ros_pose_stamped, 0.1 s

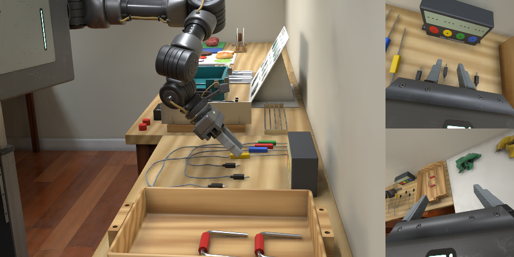R 477 -435 323, 72 39 -58, 35 -92 -19, 110. L 573 249 83, 66 23 -72, 34 -94 1, 38. Camera 1069 -875 513, -46 84 -29, 88 47 -4
right_pose: {position: {x: 0.4774, y: -0.4347, z: 0.3230}, orientation: {x: -0.881, y: -0.117, z: -0.430, w: 0.162}}
right_gripper: {position: 0.1100}
left_pose: {position: {x: 0.5726, y: 0.2487, z: 0.0832}, orientation: {x: -0.913, y: -0.160, z: -0.371, w: 0.061}}
left_gripper: {position: 0.0376}

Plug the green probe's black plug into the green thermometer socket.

right_pose: {position: {x: 0.4767, y: -0.4336, z: 0.3241}, orientation: {x: -0.880, y: -0.118, z: -0.430, w: 0.162}}
left_pose: {position: {x: 0.5722, y: 0.2508, z: 0.0811}, orientation: {x: -0.912, y: -0.160, z: -0.372, w: 0.063}}
